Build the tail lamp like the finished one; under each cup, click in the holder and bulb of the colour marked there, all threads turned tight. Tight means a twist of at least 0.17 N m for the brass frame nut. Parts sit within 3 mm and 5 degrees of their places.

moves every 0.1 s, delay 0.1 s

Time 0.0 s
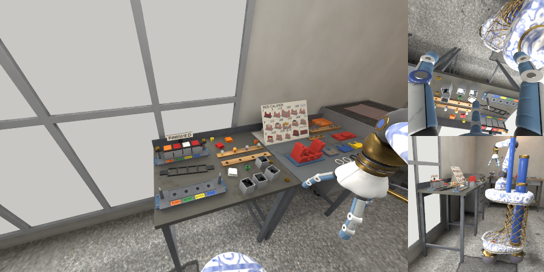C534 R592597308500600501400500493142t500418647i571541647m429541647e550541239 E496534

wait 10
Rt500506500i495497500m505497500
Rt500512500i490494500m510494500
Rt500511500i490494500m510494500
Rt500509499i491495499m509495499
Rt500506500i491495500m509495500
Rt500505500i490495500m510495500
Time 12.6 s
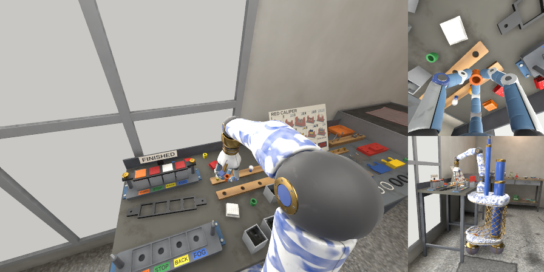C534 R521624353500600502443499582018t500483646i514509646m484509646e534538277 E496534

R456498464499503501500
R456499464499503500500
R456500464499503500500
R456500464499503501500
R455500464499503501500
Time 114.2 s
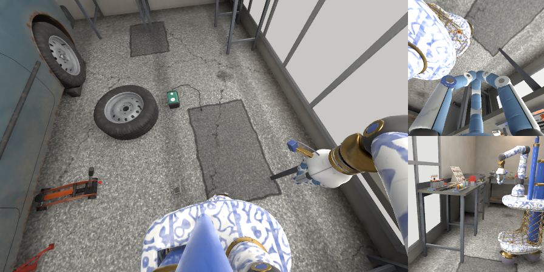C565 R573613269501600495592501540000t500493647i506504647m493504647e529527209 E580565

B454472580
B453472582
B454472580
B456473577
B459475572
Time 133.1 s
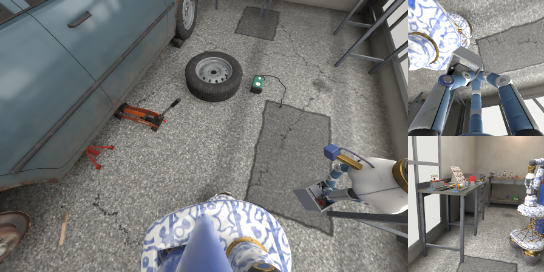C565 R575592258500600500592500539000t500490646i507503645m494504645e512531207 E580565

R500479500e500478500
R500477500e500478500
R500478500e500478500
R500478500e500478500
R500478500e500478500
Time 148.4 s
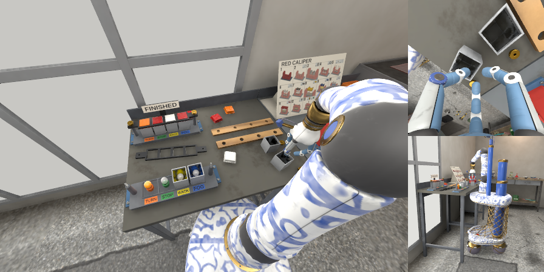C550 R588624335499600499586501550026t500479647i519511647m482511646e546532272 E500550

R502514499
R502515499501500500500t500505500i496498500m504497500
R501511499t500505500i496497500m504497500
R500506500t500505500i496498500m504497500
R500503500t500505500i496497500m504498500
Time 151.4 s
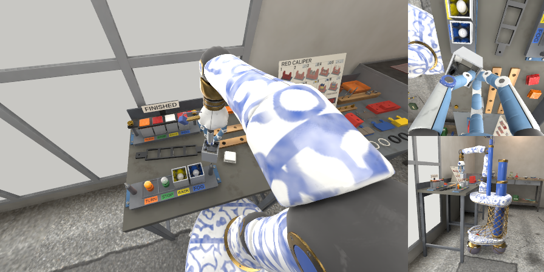C550 R503599327500600496520504598000t500492647i505505646m494505646e528532252 E500550

R448497483499484501500
R448498482498484501500
R449500481498485501500
R451505481499485501500
R455509481499486501500
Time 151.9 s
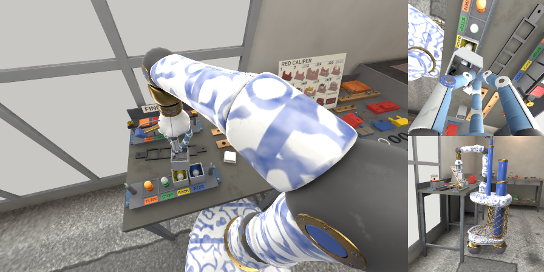C550 R476597318501600494491506599000t500492647i505505646m494505646e530531261 E500550

R464514484499489501500
R474518489499493501500
R486519493500496501500e500502518
R495517498
R500510500
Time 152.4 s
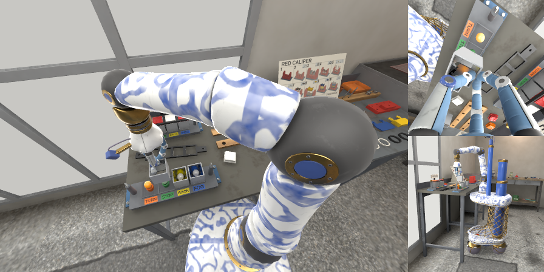C550 R460605310502600493474507596000t500492647i505505646m494505646e530533276 E500550

R500504500
hold
hold
R500501501499501500500
R500503501498502499500
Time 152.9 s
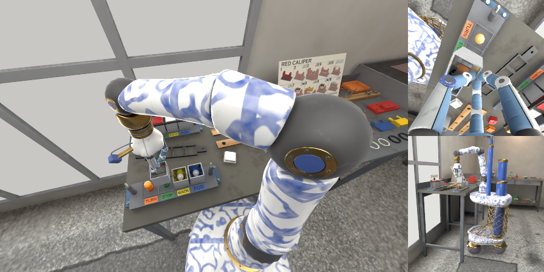C550 R460608310502600494474507596000t500492647i505505646m494505646e530533277 E500550

R500509501
R500515500501501499500
R500518498503500498500
R499518498503500498500
R499516498504500498500
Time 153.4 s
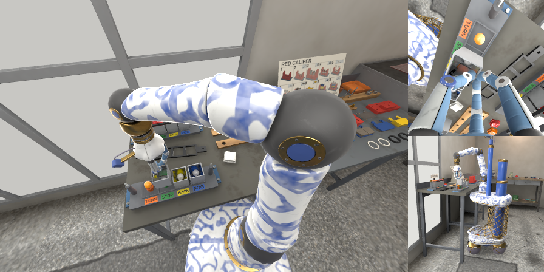C550 R460614310504600494476507597000t500492647i505505646m494505646e530534281 E500550

R500514498504500498500
R500510499504500498500
R501508502
R501506501502500499500
R500504500
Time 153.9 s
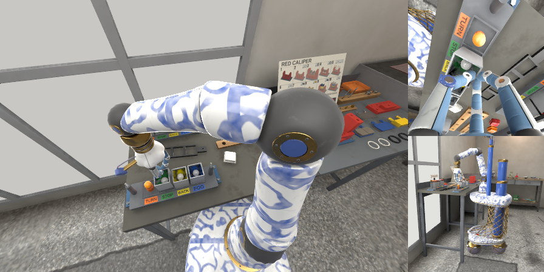C550 R460621310508600500477502597000t500492647i505505646m494505646e528535282 E500550

R499504499
R500504499
R499503497
R498501496
R499502498497500502500
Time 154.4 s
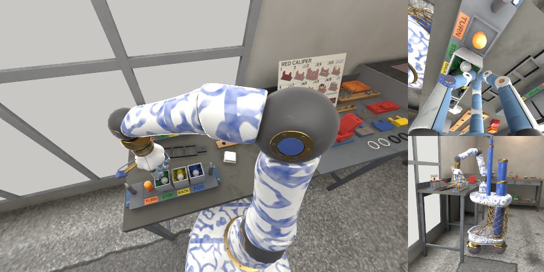C550 R459623309508600501477501597000t500492647i505505646m494505646e527535283 E500550

R501503502494500503500
R502504504493500504500
R502504504494500504500m518487486
R502503503
R502502502
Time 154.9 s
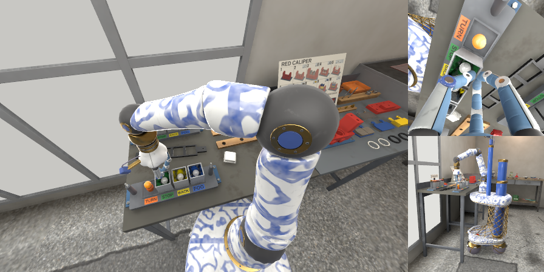C550 R460624310502600492476509597000t500492647i505505646m494505646e529535285 E500550

hold
hold
Rt500513493i486491490m514490490
R500500500500499500500t500505498i495497497m505497497
Rt500499500i501500500m499500500
Rt500499500i501500500m499500500
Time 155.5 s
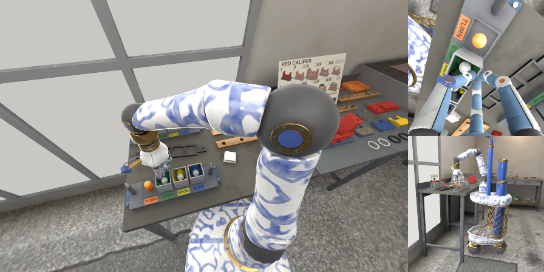C550 R460624310502600492476509597001t500491647i506506647m494506646e529535285 E500550

Rt500498500i501500500m499500500
Rt500498499i502501499m498501499
Rt500495499i505502500m495502500
R500499500t500490499i510505500m490505500
R500493500500501500500m491504501
R501486501i507503500m493503500
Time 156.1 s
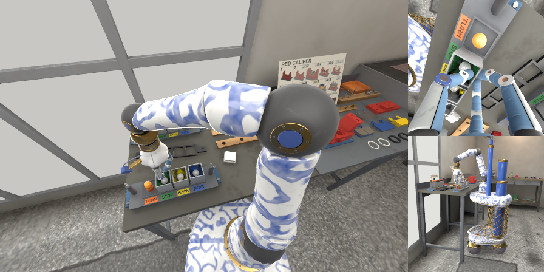C550 R460624310502600492476509597013t500484647i511508646m488508646e529535285 E500550

R506483502
R513485505m498500500
R525487510
R535489515501500500500
R544491518
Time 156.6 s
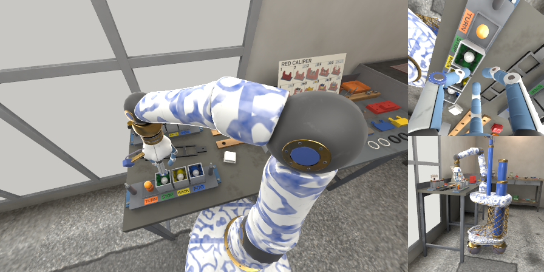C550 R465617313502600492476509597027t500478646i518511646m482511646e531533277 E500550

R549493519
R551495520501500499500
R551496521
R551498521501500500500
R552499521
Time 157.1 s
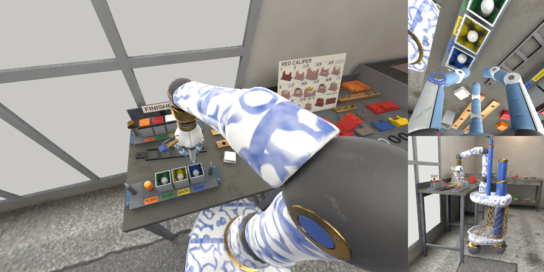C550 R490614323501600494476506597027t500478646i518511646m481511646e529532260 E500550

R552500521501500499500
R552500521501499499500
R552501522
R551502522501500499500
R551503522502500499500
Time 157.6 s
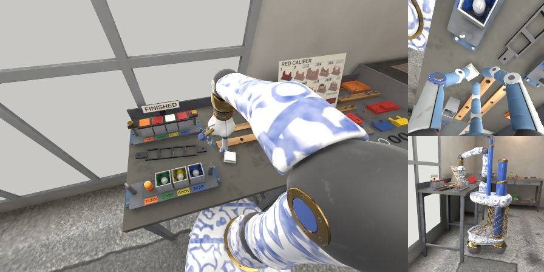C550 R516614335500600495475505597027t500478646i518511646m481511646e531531260 E500550

R552503521
R552504521501500500500
R551505523501500500500
R551506522
R551507521501500499500
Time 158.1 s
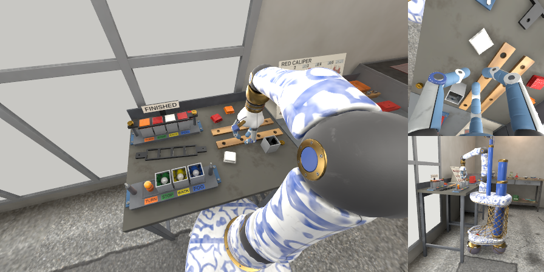C550 R543615346499600497475503597027t500478646i518511646m481511646e538532269 E500550

R550509521502500499500
R548510521
R542511519e525508521
R535512516
R524513511
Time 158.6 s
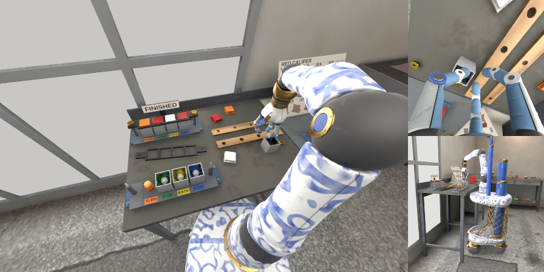C550 R568620356499600499475501597027t500478646i518511646m481511646e549534281 E500550

R514512507501500500500
R507508503
hold
hold
hold
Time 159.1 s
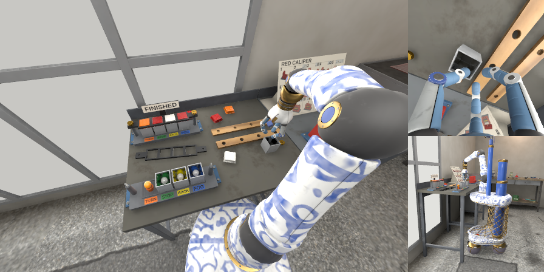C550 R575624360499600500476500597027t500478646i518511646m481511646e554537285 E500550

R500507500t500502500i498498500m502499500
R500514499501500500500t500505500i496497500m504498500
R500515499
R500511499t500505500i496498500m504498500
R500506500t500505500i496498500m504498500
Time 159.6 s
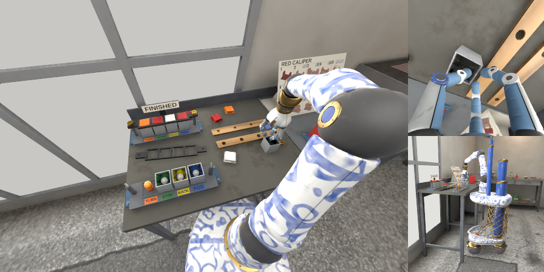C550 R575629359499600501476499597020t500482646i515509647m484509646e555537286 E500550

Rt500505500i496498500m504498500
R500500500500499500500t500505500i496497500m504497500
R500500500t500505500i496497500m504497500
Rt500505500i496497500m504497500
R499499500t500499500i499500500m505497500
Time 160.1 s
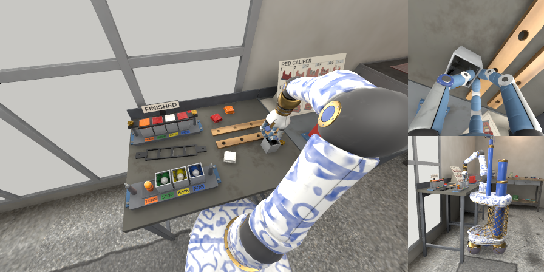C550 R575630359499600501475499597007t500489647i510506647m490506647e555537286 E500550

R498493500i500500499m505497499
R496487500t500499499m506496499
R486483498t500510496i491494495m507495495
R474483497t500517493i484490491m512492491
R461482495t500520489i479487486m517489486
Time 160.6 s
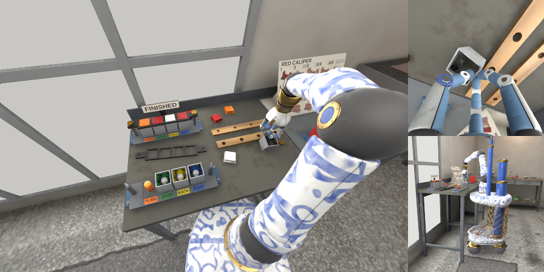C550 R571625359499600501475499597001t500489647i507505646m495504647e551535283 E500550

R452482493499500499500t500518490i481488487
R447483491m518488486
R445484489t500516491
R445486488499500501500
R446487487
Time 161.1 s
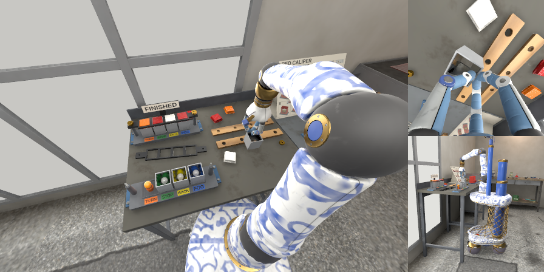C550 R548617355501600500475500597000t500491647i505505645m495504646e543533277 E500550

R445488486498500501500
R446488484
R446489484
R447489482499500500500
R447490481
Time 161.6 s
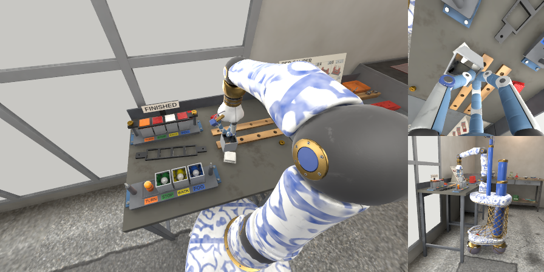C550 R520611347501600498475502597000t500491647i505505645m495504646e536532270 E500550

R447490479
R447491478499500501500
R448492477
R449493476498500501500
R449492475
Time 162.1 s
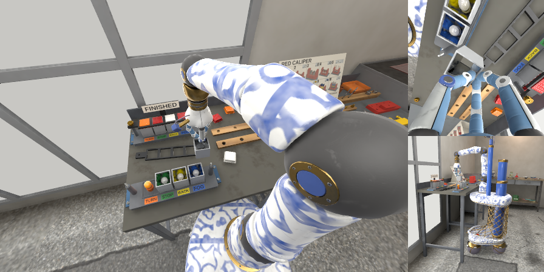C550 R492606335501600497475503597000t500491647i505505645m495504646e533532268 E500550

R449493473
R450495472
R450496471499499501500e496504524
R451497470e493506528
R455498471499500501500e488507526
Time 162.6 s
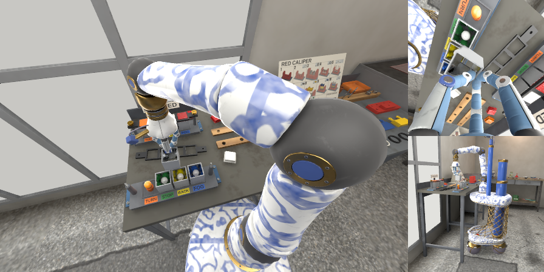C550 R466603321501600495474505597000t500491647i505505645m495504646e531533276 E500550

R459501472499500501500
R467504477
R476507482
R486510489499500500500
R494512496
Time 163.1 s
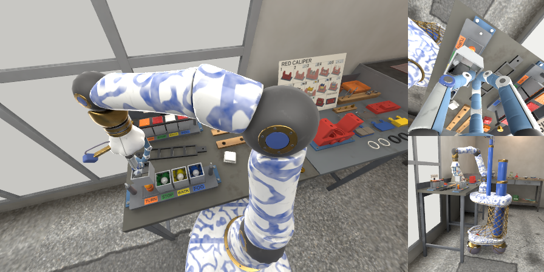C550 R447604307501600494474506596000t500491647i505505645m495504646e524536287 E500550

R498509499
R500503500500500501500
hold
hold
R500501501499496500500
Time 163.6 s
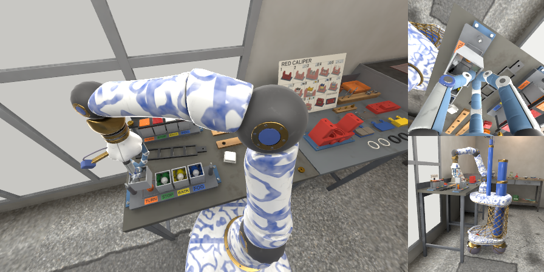C550 R445607306501600493474507596000t500491647i505505645m495504646e523537288 E500550

R500504502498493500500
R500510502499495499500
R500515500
R500518498502500498500
R500518498504500498500
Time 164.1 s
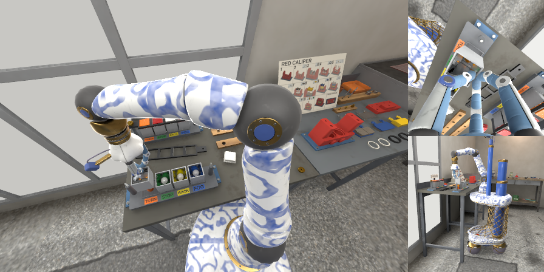C550 R445611307502600492468508594000t500491647i505505645m495504646e522538290 E500550

R499516498504500498500
R500513498504500498500
R501510500504500498500
R501508501
R500506501502500499500
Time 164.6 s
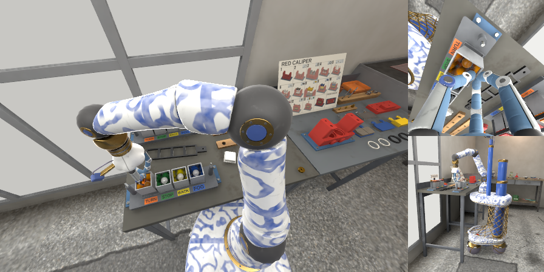C550 R446620306507600499468503595000t500491647i505505645m495504646e519539291 E500550

R500505500
R500504499
R500504499
R499503497
R498501496
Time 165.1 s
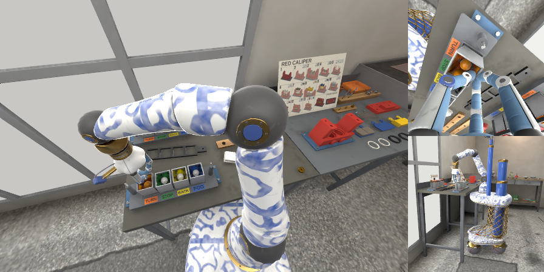C550 R445622306507600501469502595000t500491647i505505645m495504646e518539291 E500550

R499502498497500502500
R501503502494500503500
R503504505493500504500
R503504504495500504500
R502503503497500502500
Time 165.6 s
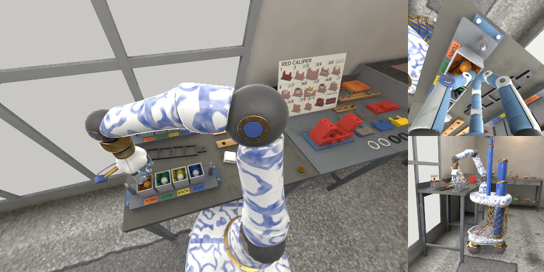C550 R445624306504600494468507595000t500491647i505505645m495504646e520539293 E500550

hold
R501501501
hold
hold
hold
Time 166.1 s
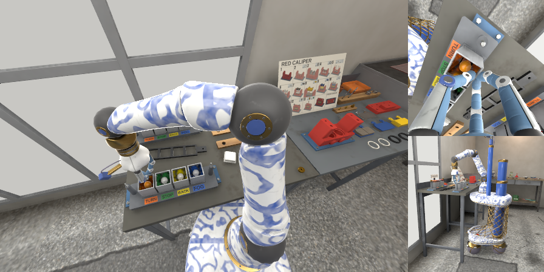C550 R446624307502600492468509594000t500491647i505505645m495504646e521539293 E500550

Rt500508496i491494494m509494494
Rt500499500i499500500m501500500
Ri501500500m499500500
Rt500499500i501501500m499501500
Rt500499499i502501499m498501499
Rt500498499
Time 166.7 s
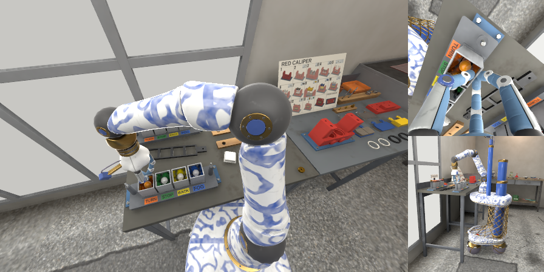C550 R446624307502600492468509594004t500488647i507506646m493505647e521540294 E500550

Rt500492499i508503500m492504500
R500499500t500492500i508503501m492504501
R500497500t500495500
R500494500
R500489500m498500500
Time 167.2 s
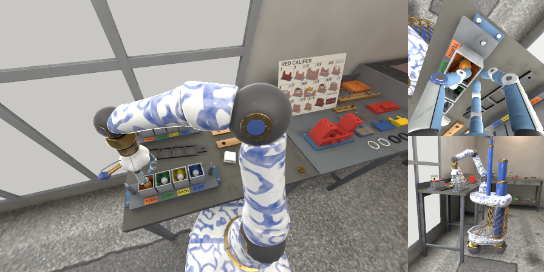C550 R446623307502600492468509594021t500481646i515510646m485510647e521539293 E500550

R500485500i501500500
R500481500
R500480500
R500483500
R500487500
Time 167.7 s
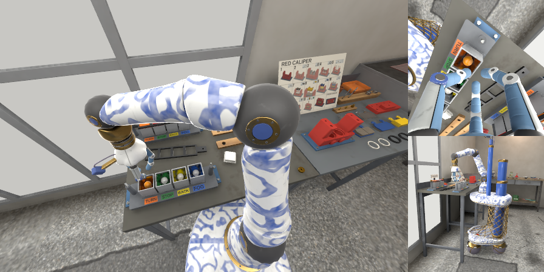C550 R446615307502600492468508594022t500481646i516510646m484509647e522538291 E500550

R500491500
R500495500
hold
hold
hold
R500500501 B500499501
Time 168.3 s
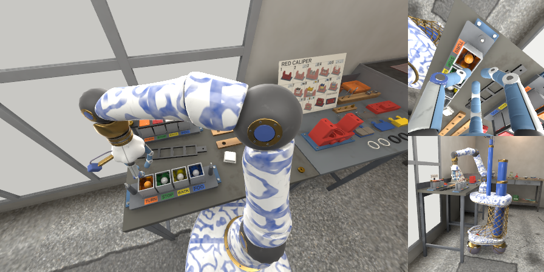C550 R446612307502600492468509594022t500481646i516510646m483509647e522538290 E500550

R500500502500501500500 B501498504
R500500503500502500500 B502497507
R499500503500502500500e500502506 B503495510
R498499504500502500500 B503494512
R499499506500503500500 B504492515
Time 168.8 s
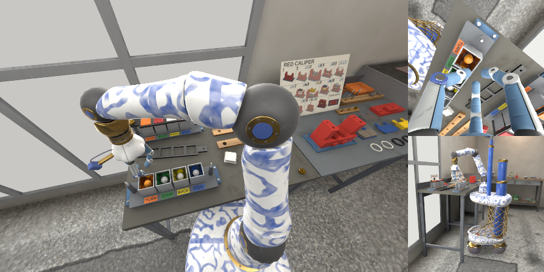C550 R446612308502600491470509595022t500481646i516510646m483509647e522538291 E500550

R499500506500504500500 B505491517
R499500507500504500500 B505490519
R499500508500504500500 B506490521
R498500508500504500500 B506489522
R499500509500504500500 B506488523
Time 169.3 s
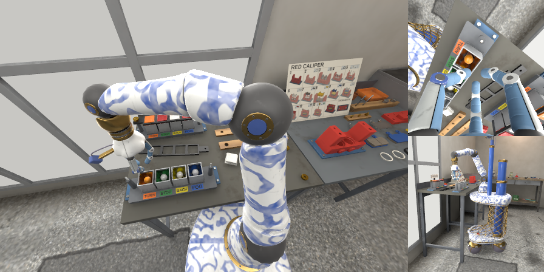C550 R445612312501600491477509597022t500481646i516510646m483509647e521539293 E500550

R500500509500505500500 B506488524
R499500509501505500500 B507488524
R498500509501505500500 B507488524
R499499509500504500500 B507488523
R500499508500504501500 B506489523
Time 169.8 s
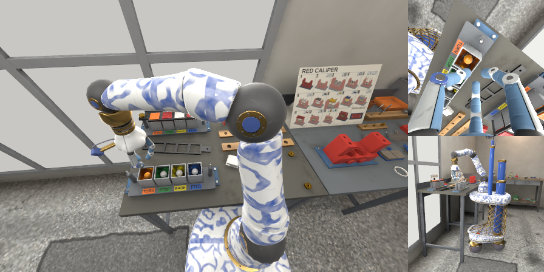C550 R444612316501600491485509599022t500481646i516510646m483509647e520541295 E500550

R499500508500504501500 B506489522
R499500507500504500500 B505490520
R500500507500504500500 B505491518
R500500506500503500500 B504492516
R500500505500502500500 B504493514
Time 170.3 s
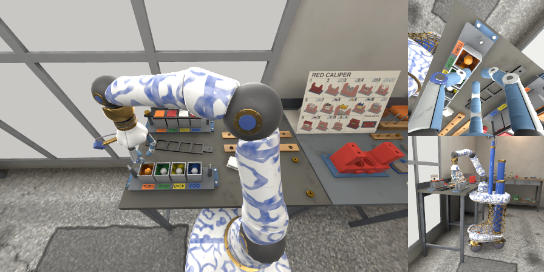C550 R444612320500600491492509599022t500481646i516510646m483509647e520541297 E500550

R500500504500502500500 B503494511
R500500503 B502495509
R500499502501501500500 B501497506
hold
hold
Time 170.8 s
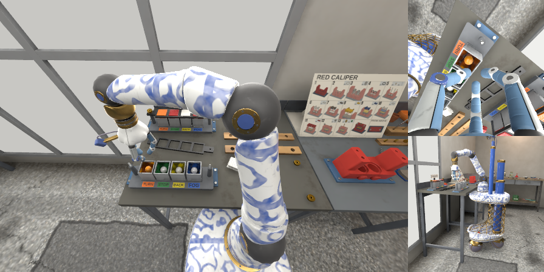C550 R444612322500600492495508600022t500481646i516510646m483509647e519542298 E500550

hold
R507495500500498500500t500499500i502501500m499501500
R516492502500496500500t500493500i507503500m494504500
R530491503500493500500t500487500i511506500m489507500
R541494505500490500500t500484500i514508500m485508500
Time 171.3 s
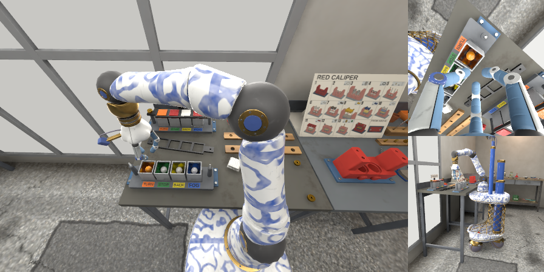C550 R448610323500600492491508599029t500477646i520511646m481511647e521540296 E500550

R550496507501488500500t500483500i516509500m484509500
R555499510501486500500t500487500i512507500m488507500
R556501512500485499500
R556502514500485499500
R556503516500485500500
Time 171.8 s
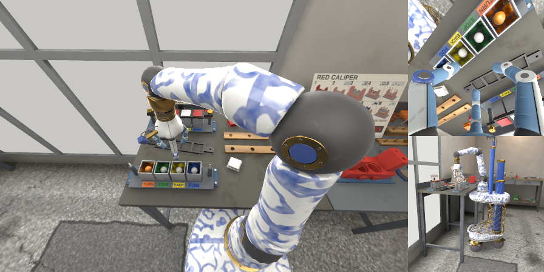C550 R474609328501600494468506594070t500456646i537521646m463521647e532533279 E500550

R555504518501484500500
R554505520501484499500
R553506523501484499500
R552507526501484499500
R550507528501484500500
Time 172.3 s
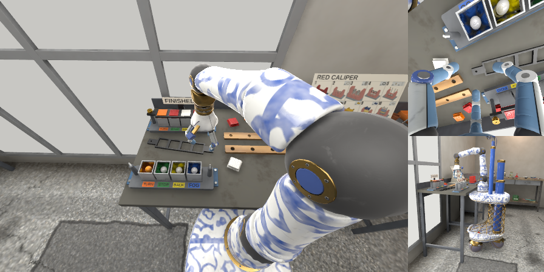C550 R505613340501600496440504580071t500456646i538522646m462522647e534532269 E500550

R548508530500484500500
R548508532501484500500
R546509535501484499500
R543509536501484499500
R541510539501484500500e528511534
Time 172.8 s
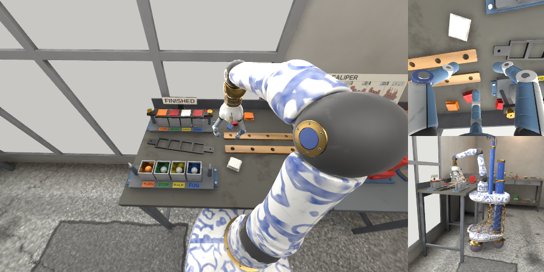C550 R527616355501600497422503562071t500456646i538522646m462522647e540533278 E500550

R540511541501484500500
R539511543501485500500
R536512545501485500500
R534513546501485500500
R532513547501485500500
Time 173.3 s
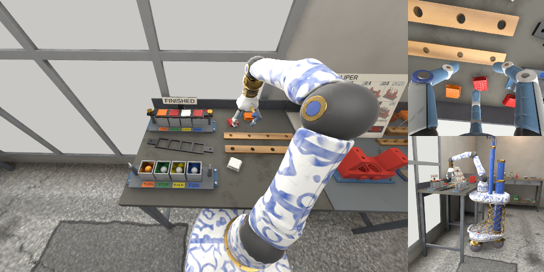C550 R547622377500600498407501538071t500456646i538522646m462522647e554541297 E500550

R529514547501486500500
R526515547501486500500
R522516543502488500500
R517515536502490500500
R512514526501493500500
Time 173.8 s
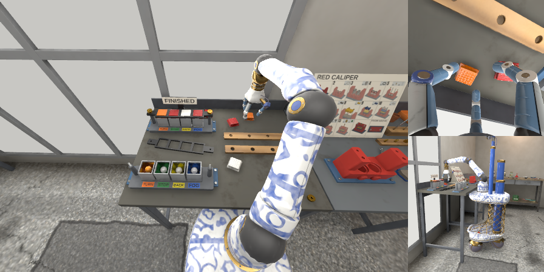C550 R561629399499600499401499515071t500456646i538522646m462522647e563558317 E500550

R507513518501496500500
R503508509501498499500
R500503503
hold
hold
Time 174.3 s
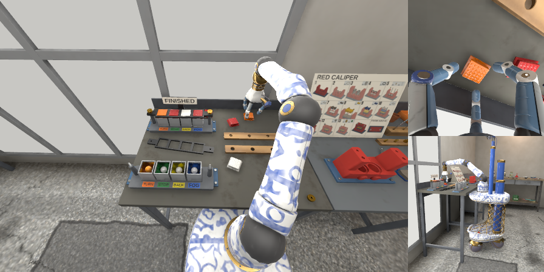C550 R564633405500600500400500509071t500456646i538522646m462522647e564566324 E500550

R500507501t500503500i498499500m503498500
R500514502t500505500i496498500m504497500
R500515502m504497500
R500511501t500505500i496498500m505497500
R500506500501499500500t500505500i496498500m505498500
